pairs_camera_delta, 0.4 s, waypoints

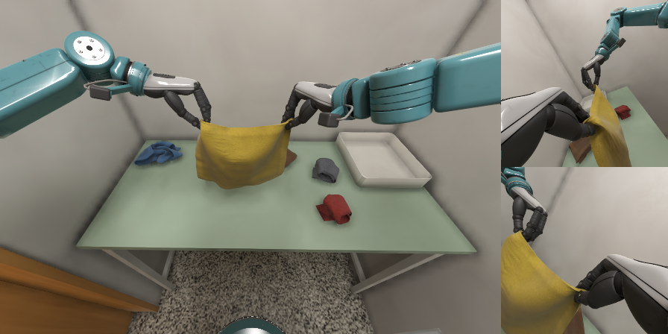R 91 -108 434, -33 42 85, -29 -90 33, 0, tips 15 39 125, 22 51 126, 4 48 124. L -111 -102 428, 42 72 56, -86 51 0, 0, tips 16 -40 125, 21 -53 126, 5 -46 125. Base. Head -5 46. Camera 1365, 0 -69 -72

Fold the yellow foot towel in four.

R: position x=+14 y=+13 z=-1 rotation rx=-1.9 ry=+3.7 rz=+0.9 thumb thumb_x=+4 thumb_y=+35 thumb_z=-17 index index_x=-4 index_y=-24 index_z=-12 middle middle_x=+0 middle_y=-8 middle_z=-4 | L: position x=+5 y=+10 z=+0 rotation rx=-1.4 ry=-9.3 rz=-7.4 thumb thumb_x=+4 thumb_y=-34 thumb_z=-17 index index_x=-2 index_y=+24 index_z=-12 middle middle_x=+0 middle_y=+11 middle_z=-7 | base forward=+0 left=+0 turn_left=+0.0
